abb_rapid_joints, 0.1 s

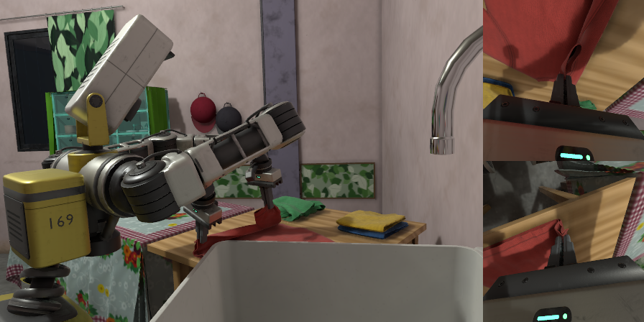R joints 112 18 -116 122 -99 46 -73, 346 36 53, 19 35 -92, -6 94 34, 3. L joints 98 0 -100 45 93 -80 50, 609 15 100, 22 2 -98, -7 100 0, 3. Torso joints 236. Base. Camera -309 -838 400, 68 72 -12, 72 -69 -5
T_ROB_R: MoveAbsJ [112.3,17.6,-115.9,122.1,-99.3,45.8,-72.9], vmax, fine, tool0;
T_ROB_R: g_MoveTo 3.3;
T_ROB_L: MoveAbsJ [98.0,-0.5,-100.3,45.1,93.2,-80.2,49.6], vmax, fine, tool0;
T_ROB_L: g_MoveTo 3.0;
Set_torso [235.5];
Set_base [0.0,0.0,0.0];

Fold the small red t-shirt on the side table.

T_ROB_R: MoveAbsJ [111.0,20.1,-117.8,124.0,-104.8,43.1,-70.7], vmax, fine, tool0;
T_ROB_R: g_MoveTo 0.3;
T_ROB_L: MoveAbsJ [96.2,-4.2,-101.7,42.2,91.9,-77.5,50.9], vmax, fine, tool0;
T_ROB_L: g_MoveTo 0.0;
Set_base [0.3,0.0,0.0];
